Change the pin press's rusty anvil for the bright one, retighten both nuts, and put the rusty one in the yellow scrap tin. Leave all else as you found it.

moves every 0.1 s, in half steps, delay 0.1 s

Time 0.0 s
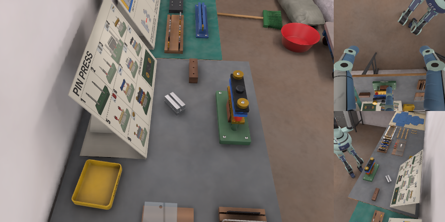C551 R643611365500600500443500418142t500418647i571541647m429541647e687531293

hold
B503500501
B511502504
B523504509
B535506513
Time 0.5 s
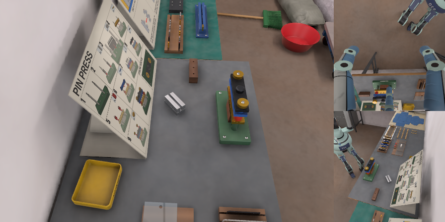C551 R638611366500600500444500417142t500418647i571541647m429541647e682531294

B545508517
B552509519
B558510522
B562511524
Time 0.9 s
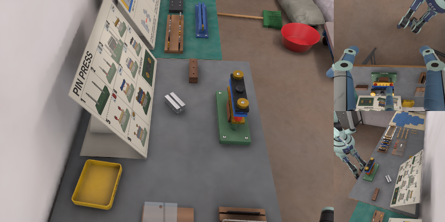C551 R613611372500600500449500414142t500418647i571541647m429541647e661531303

B564512524
B564511524
B562511523
B556510522
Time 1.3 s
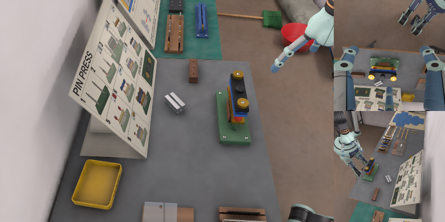C551 R580612378501600500455500411142t500418647i571541647m429541647e634531312

B550509519
B542507516
B532506512
B522504509
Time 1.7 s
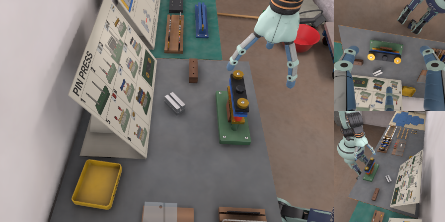C551 R557612380501600500460500408142t500418647i571541647m429541647e615531316

B512502505
hold
hold
hold
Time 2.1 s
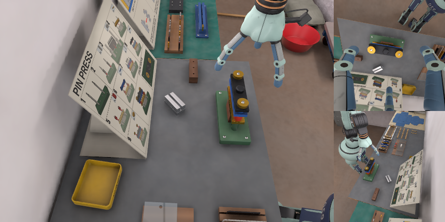C551 R554611379501600500461500408142t500418647i571541647m429541647e612531317

hold
hold
hold
R502498501500504500500t500501500i499500500m501500500
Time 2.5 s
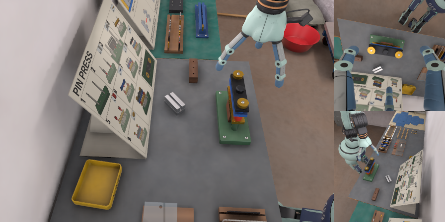C551 R554611379501600500460500408142t500418647i571541647m429541647e612531317

R501494507500524500500t500505500i496498500m504498500
R499492515500550500500t500511500i491495500m509495500
R498504521500574500500t500511500i490494500m510494500
R498516524500590500500t500505501i496497501m504497501
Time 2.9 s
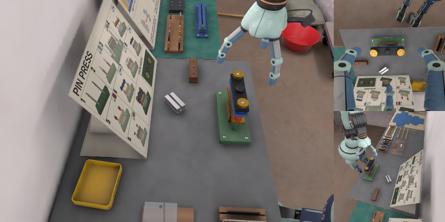C551 R554611382501600500432500427127t500428647i562536647m438536647e610531319

R500522525500598500500t500515503i478487503m522487503
R499524522500596500500t500504499i493496499m507496499
R500524521500598500500t500505498i495497498m505497498
R500524521499598502500t500502498i497498498m503498498
